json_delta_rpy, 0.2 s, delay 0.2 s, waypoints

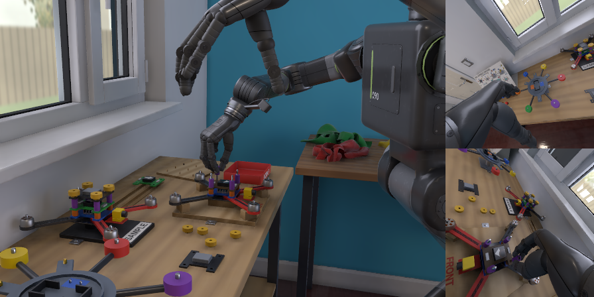R 425 -211 859, 0 0 -100, 91 43 0, 3, tips 15 36 124, 25 54 126, 6 55 125, -10 40 61, -21 40 55. L 449 386 1136, 0 0 -100, -100 0 0, 96, tips 15 12 123, 21 -106 124, 4 -106 125, -13 -107 122, -28 -104 102. Camera 509 978 1194, -8 -97 -23, -100 8 2

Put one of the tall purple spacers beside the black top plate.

{"right": {"position": {"x": 0.5, "y": 10.4, "z": 23.7}, "rotation": {"roll": 0.0, "pitch": 0.0, "yaw": 0.2}, "grip": 0.00, "thumb": {"thumb_x": 2.0, "thumb_y": 9.0, "thumb_z": -3.0}, "index": {"index_x": -1.6, "index_y": -5.6, "index_z": -2.0}, "middle": {"middle_x": -0.3, "middle_y": -4.8, "middle_z": -2.1}, "ring": {"ring_x": 0.0, "ring_y": 1.0, "ring_z": -3.0}, "little": {"little_x": 0.0, "little_y": 0.0, "little_z": -2.0}}, "left": {"position": {"x": 0.6, "y": 0.5, "z": -0.3}}}
